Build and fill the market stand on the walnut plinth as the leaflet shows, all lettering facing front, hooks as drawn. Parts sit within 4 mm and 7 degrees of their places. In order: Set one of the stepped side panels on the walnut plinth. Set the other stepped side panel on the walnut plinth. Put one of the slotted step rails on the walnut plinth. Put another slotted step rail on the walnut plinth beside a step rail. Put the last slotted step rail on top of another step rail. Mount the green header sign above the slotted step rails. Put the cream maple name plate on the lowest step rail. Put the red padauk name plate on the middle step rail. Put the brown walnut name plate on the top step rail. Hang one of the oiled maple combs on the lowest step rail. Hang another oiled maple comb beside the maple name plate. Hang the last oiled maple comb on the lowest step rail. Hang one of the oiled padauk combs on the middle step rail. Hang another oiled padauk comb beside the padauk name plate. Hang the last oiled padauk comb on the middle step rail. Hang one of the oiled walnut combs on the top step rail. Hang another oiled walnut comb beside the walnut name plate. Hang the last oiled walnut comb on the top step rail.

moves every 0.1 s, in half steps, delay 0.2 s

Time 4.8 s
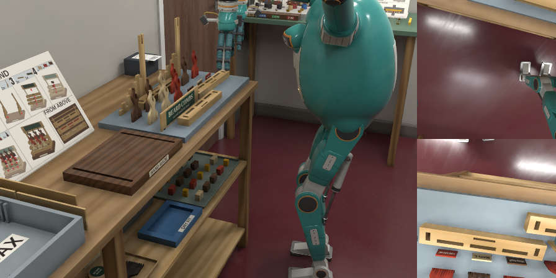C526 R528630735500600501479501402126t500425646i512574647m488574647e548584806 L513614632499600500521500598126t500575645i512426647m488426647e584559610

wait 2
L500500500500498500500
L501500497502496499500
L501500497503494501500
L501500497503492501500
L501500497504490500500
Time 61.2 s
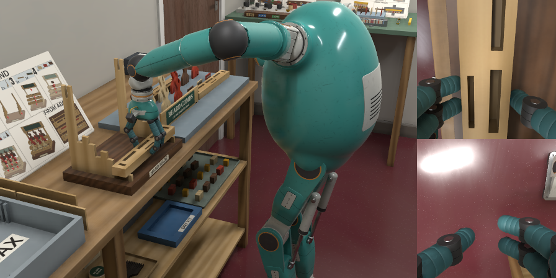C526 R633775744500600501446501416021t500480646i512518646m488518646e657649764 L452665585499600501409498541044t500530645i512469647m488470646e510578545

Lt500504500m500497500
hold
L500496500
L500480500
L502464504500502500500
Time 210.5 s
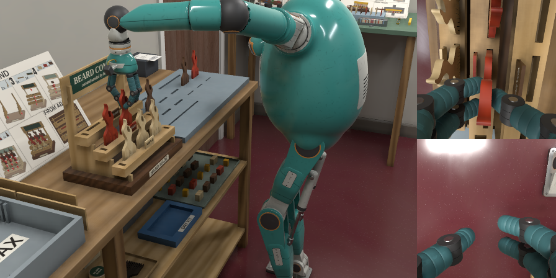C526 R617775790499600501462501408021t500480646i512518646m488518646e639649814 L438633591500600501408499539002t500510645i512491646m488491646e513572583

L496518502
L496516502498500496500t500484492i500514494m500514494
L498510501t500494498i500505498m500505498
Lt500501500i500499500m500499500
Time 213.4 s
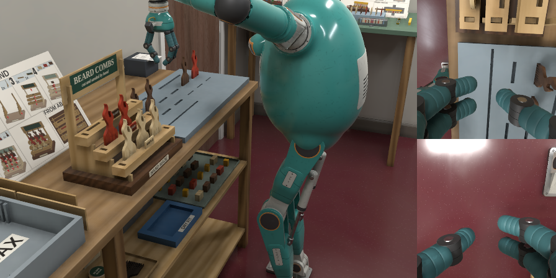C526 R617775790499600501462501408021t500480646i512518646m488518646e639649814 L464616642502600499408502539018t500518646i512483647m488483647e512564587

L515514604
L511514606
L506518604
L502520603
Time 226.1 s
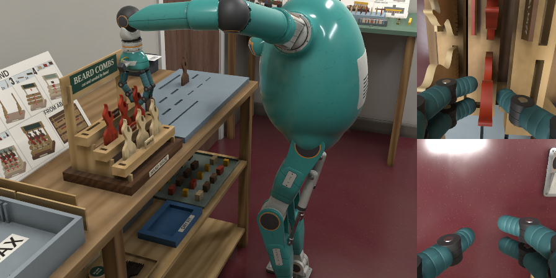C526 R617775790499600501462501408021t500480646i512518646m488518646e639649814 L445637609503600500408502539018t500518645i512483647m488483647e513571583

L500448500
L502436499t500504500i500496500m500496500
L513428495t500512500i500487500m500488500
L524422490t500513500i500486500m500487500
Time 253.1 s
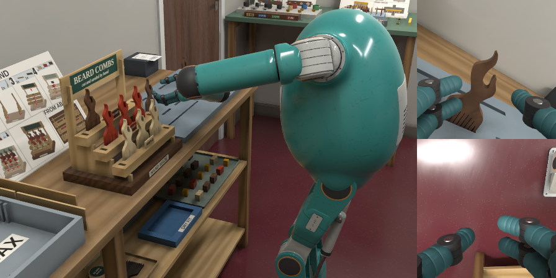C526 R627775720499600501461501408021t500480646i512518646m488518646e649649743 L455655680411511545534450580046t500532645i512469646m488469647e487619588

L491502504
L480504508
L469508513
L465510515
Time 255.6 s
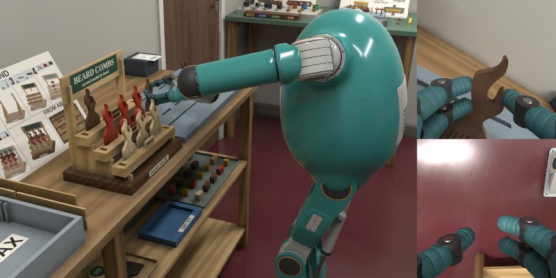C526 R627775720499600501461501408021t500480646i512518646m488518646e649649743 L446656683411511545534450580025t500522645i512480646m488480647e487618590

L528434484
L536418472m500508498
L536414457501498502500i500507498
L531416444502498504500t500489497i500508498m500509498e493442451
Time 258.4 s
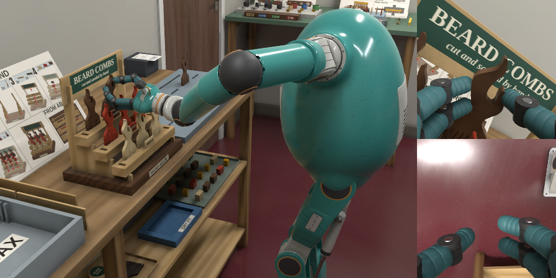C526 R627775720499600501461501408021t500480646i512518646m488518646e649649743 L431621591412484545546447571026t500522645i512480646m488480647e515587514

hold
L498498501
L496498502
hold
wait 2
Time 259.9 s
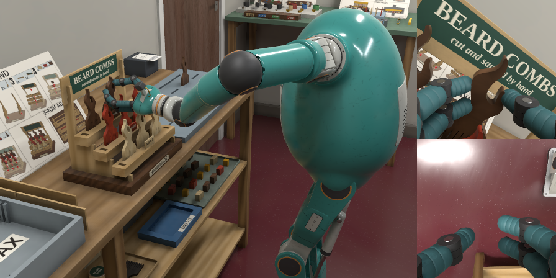C526 R627775720499600501461501408021t500480646i512518646m488518646e649649743 L431623591412486545545446571026t500522645i512480646m488480647e515587514

L480498508487500479500
L478496515482498477500i500508498m500509497
L482498518478498479500t500490497m500510497
L491498515484500487500t500491497m500509497
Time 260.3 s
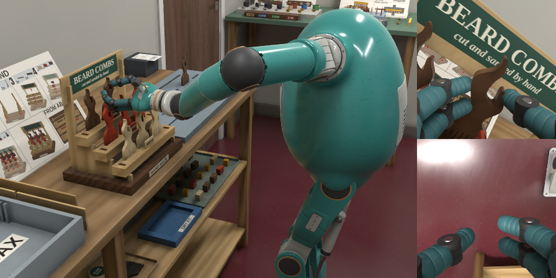C526 R627775720499600501461501408021t500480646i512518646m488518646e649649743 L428624592410501544537448577026t500522645i512480646m488480647e516584514

hold
Li500507498
Lm500508498
L500502500
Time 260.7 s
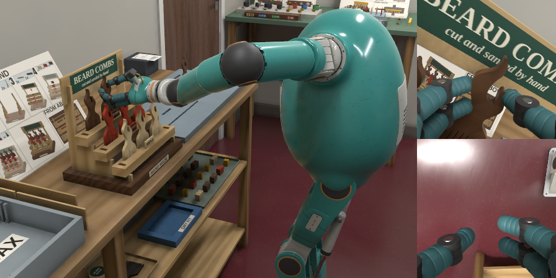C526 R627775720499600501461501408021t500480646i512518646m488518646e649649743 L427624594411510544534451580026t500522645i512480646m488480647e516583514

L498508501499500498500
L498514501
L498516501498500496500
L496514502t500494498i500505498m500506498
L498508501499498498500t500498499i500502499m500502499
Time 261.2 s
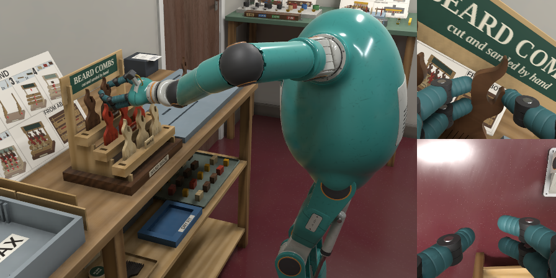C526 R627775720499600501461501408021t500480646i512518646m488518646e649649743 L427626594411511544534451581026t500522645i512480646m488480647e515583515

Lt500501500i500499500m500499500
Lt500502500i500498500m500498500
Lt500503500i500497500m500496500
Lt500504500i500496500m500495500
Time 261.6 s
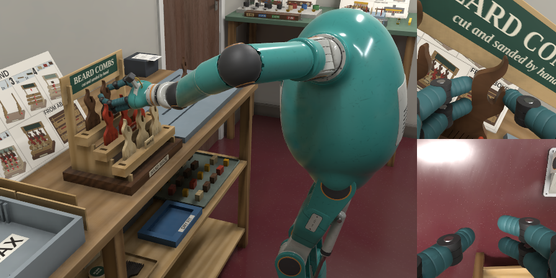C526 R627775720499600501461501408021t500480646i512518646m488518646e649649743 L427627594411512543532451581029t500525645i512479646m488478647e515584515

Lt500506500i500492500m500492500
hold
hold
hold
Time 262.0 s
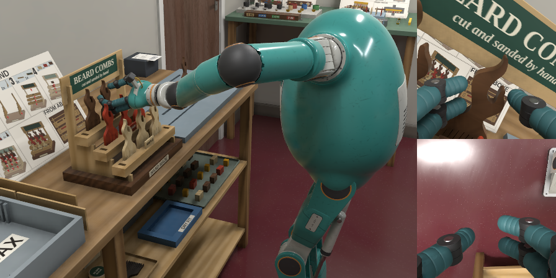C526 R627775720499600501461501408021t500480646i512518646m488518646e649649743 L427627594411512543532451581042t500530646i512472646m488471647e515584515

L502498499
L515492494
L528480489t500501500i500499500
L526448489
L516418498
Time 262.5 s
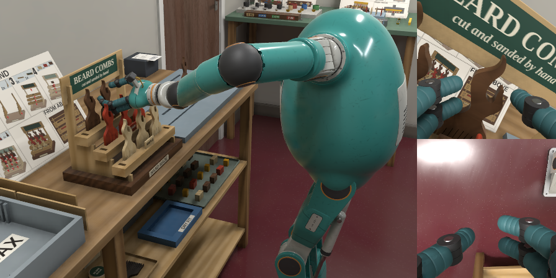C526 R627775720499600501461501408021t500480646i512518646m488518646e649649743 L429626593411512543532451581045t500531645i512470646m488470647e518582513

L513410516
L520422537
L531460565500502500500
L542500586
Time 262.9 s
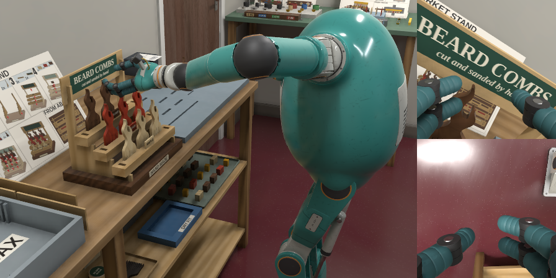C526 R627775720499600501461501408021t500480646i512518646m488518646e649649743 L433610595411512543532451581046t500532645i512469646m488470647e523577511

L548522595
L548522595e424516562
L548522595e420516574
L549524597e420522585
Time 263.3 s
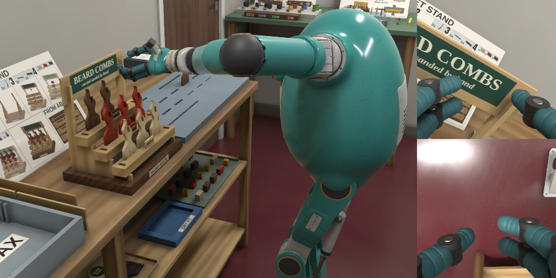C526 R627775720499600501461501408021t500480646i512518646m488518646e649649743 L443610613411513544533451581046t500532645i512469646m488470647e510580521

L549524597e425528596
L549522597e431530604
L548526595e438534612
L548524595501502502500e449536618
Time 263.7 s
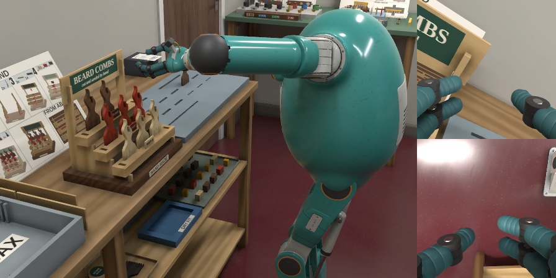C526 R627775720499600502461501408021t500480646i512518646m488518646e649649743 L453614634411512544533451581046t500532645i512469646m488470647e493585542

L548522595e462534622
L548524595
L550524596
L548524595
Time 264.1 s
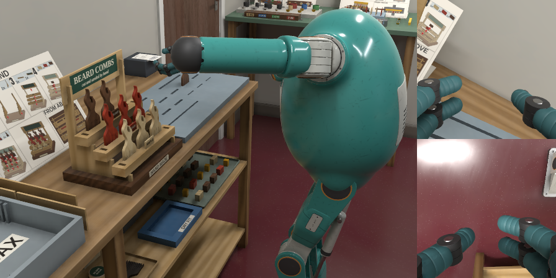C526 R627775720499600501461501408021t500480646i512518646m488518646e649649743 L464620655411512544534451580046t500532645i512469646m488470647e485593568

L546524596
L542526597
L532534599
L520540600
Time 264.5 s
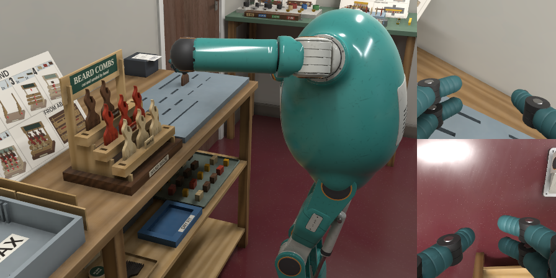C526 R627775720499600501461501408021t500480646i512518646m488518646e649649743 L474625676411512544534451580046t500532645i512469646m488470647e486601594

L507546596501502502500
L496550595
L490554595
L486552592
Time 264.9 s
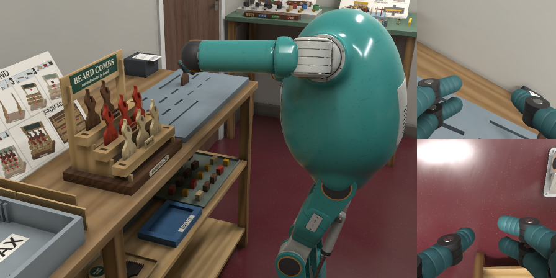C526 R627775720499600501461501408021t500480646i512518646m488518646e649649743 L478634698411511544534451580046t500532645i512469646m488470647e493608613

L487550590
L487548583
L489538563
L493524540
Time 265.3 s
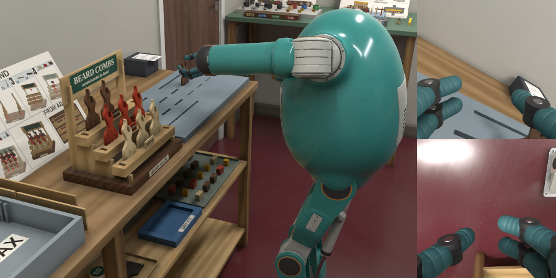C526 R627775720499600501461501408021t500480646i512518646m488518646e649649743 L475645718411511544534451580046t500532645i512469646m488470647e505616628

L494512518
L497504503
L500500500502502499500
L500500500
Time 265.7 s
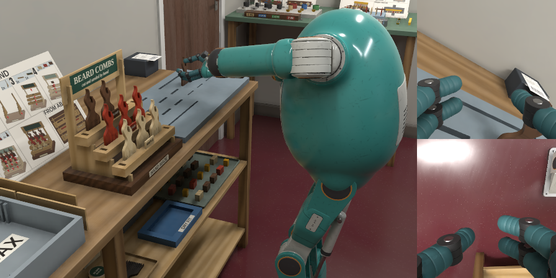C526 R627775720499600501461501408021t500480646i512518646m488518646e649649743 L474650726411511544534451580046t500532645i512469646m488470647e509618632

hold
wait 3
L502502499
hold
hold
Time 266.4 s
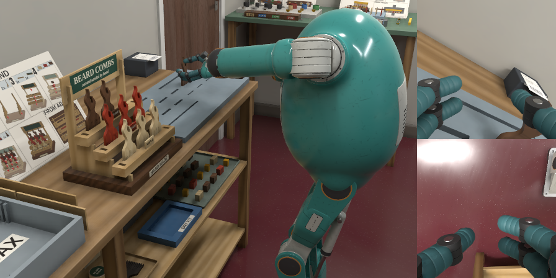C526 R627775720499600501461501408021t500480646i512518646m488518646e649649743 L474650726411511545535450580046t500532645i512469646m488470647e509618632

hold
B500498500
B500492500
B500485501
B500478501
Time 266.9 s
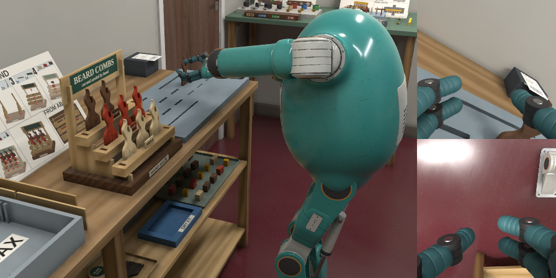C526 R627775720499600502461501408021t500480646i512518646m488518646e650649744 L474650726411511545534450579046t500532645i512469646m488470647e509618633

B499473502
B499470502
B499468502
B500469501
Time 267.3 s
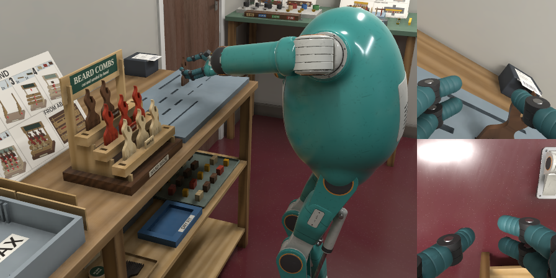C526 R631775730499600501462501408021t500480646i512518646m488518646e654649755 L478650735411511545534450580046t500532645i512469646m488470647e514618642

B500472501
B499477501
B499484501
B500491501
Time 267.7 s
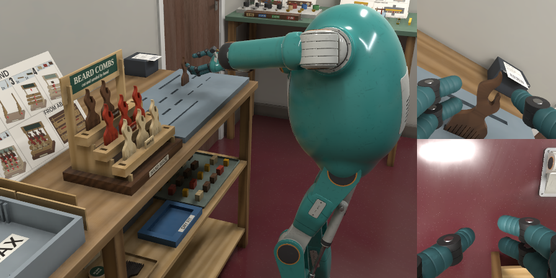C526 R636775742499600501462501408021t500480646i512518646m488518646e658649766 L483650747411511544534450580046t500532645i512469646m488470647e519618654

hold
hold
hold
hold
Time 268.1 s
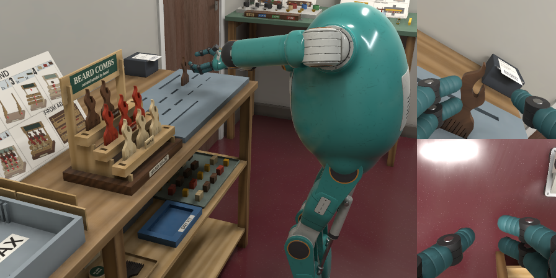C526 R637775745499600501462501407021t500480646i512518646m488518646e659649769 L484650750411511544534450580046t500532645i512469646m488470647e520618656

hold
hold
hold
L499504498
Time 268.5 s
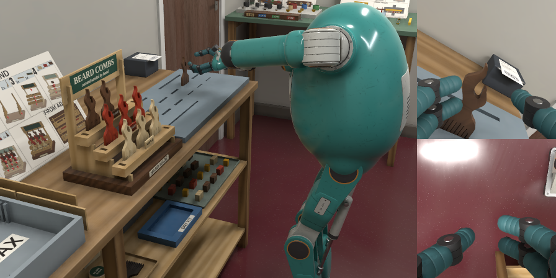C526 R637775745499600501462501407021t500480646i512518646m488518646e659649769 L484650749411511544534450580046t500532645i512469646m488470647e519618655

L499516498
L497524499
L499524498
L499516498
